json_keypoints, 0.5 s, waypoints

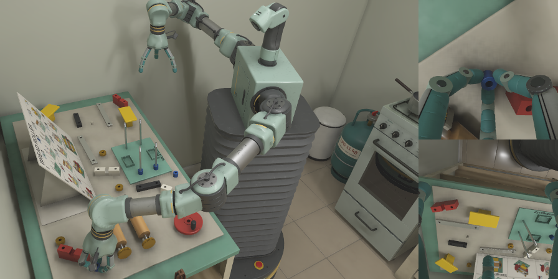R 399 -298 1100, 0 0 -100, 0 100 0, 142, tips 0 -82 147, 71 41 147, -71 41 147. L 621 485 847, 18 6 -98, 92 34 19, 13, tips 0 15 146, 13 -8 146, -12 -7 146. Base. Camera 480 1108 1847, -19 -75 -63, -98 17 9
{"right": {"points": [399.4, -297.6, 1219.6, 399.1, -378.8, 1099.7, 399.2, -216.7, 1099.5], "thumb": [0.0, -81.8, 146.7], "index": [70.7, 40.8, 146.7], "middle": [-70.7, 40.8, 146.7]}, "left": {"points": [600.2, 477.5, 964.8, 636.7, 491.0, 850.1, 605.9, 479.5, 843.8], "thumb": [0.0, 15.2, 146.2], "index": [12.5, -7.6, 146.2], "middle": [-12.3, -7.4, 146.3]}, "base": [0.0, 0.0, 0.000]}

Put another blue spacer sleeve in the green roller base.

{"left": {"points": [593.6, 442.0, 1015.3, 625.3, 448.0, 899.3, 605.8, 444.2, 895.5], "thumb": [0.0, 2.7, 140.0], "index": [-3.3, 1.8, 136.4], "middle": [3.5, 2.0, 136.5]}, "base": [0.0, 0.1, 0.000]}
